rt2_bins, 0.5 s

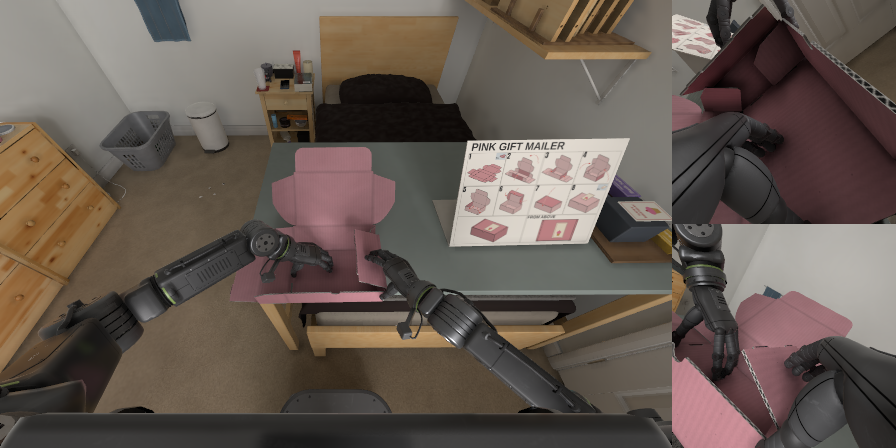R 397 -97 883, 34 41 -85, 82 31 48, 81, tips 13 -10 103, 18 89 104, 4 89 105, -10 90 102, -24 88 86. L 446 66 813, 1 -3 -100, -17 98 -3, 81, tips 13 10 102, 18 -89 104, 4 -90 105, -11 -91 102, -23 -88 86. Base. Head 0 52. Camera 124 -1 1436, 62 0 -79, 0 -100 0

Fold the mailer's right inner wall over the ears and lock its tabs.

0 128 128 128 128 128 128 35 128 128 128 128 122 129 128 128 128 128 128 128 128 128 128 128 128 128 128 128 128 27 128 128 128 128 128 128 128 127 129 128 128 128 128 128 128 128 128 128 128 128
